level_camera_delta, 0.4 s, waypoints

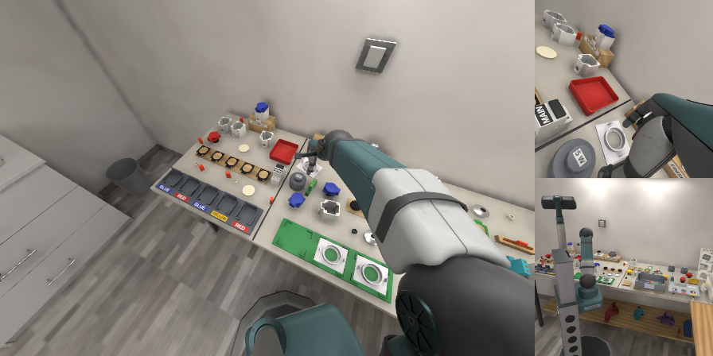R 157 519 433, -6 100 0, 11 0 99, 45, tips 15 6 124, 15 88 125, 6 44 74. Base. Head 76 55. Camera 633, 0 82 57, 100 0 0

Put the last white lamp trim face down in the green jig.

R534500564500506500501t500500500i500500499m500500499 B500500500
